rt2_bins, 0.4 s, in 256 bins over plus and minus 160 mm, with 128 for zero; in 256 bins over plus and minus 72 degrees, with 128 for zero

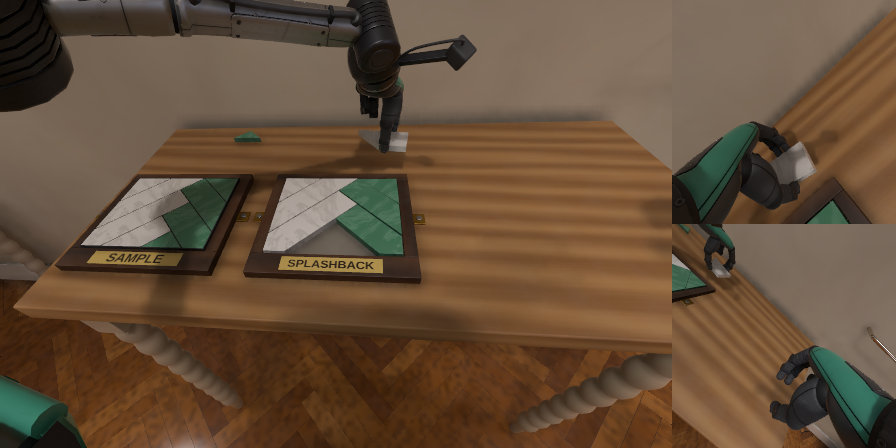R 499 -335 175, 0 0 -100, 94 35 0, 32, tips 15 24 124, 24 70 126, 6 71 126, -10 40 66, -22 39 60. L 663 91 74, 4 0 -100, -100 -4 -4, 44, tips 15 -17 124, 24 -76 125, 7 -76 125, -10 -43 56, -22 -42 51. Base. Head 17 34. Camera 179 26 353, 64 24 -73, 29 -96 -6

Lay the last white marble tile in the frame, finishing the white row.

0 128 128 128 128 128 128 170 128 128 128 128 128 128 128 128 128 128 128 128 128 128 128 51 146 128 128 125 170 178 128 128 128 128 128 128 128 128 128 128 128 128 128 128 128 128 128 128 128 128
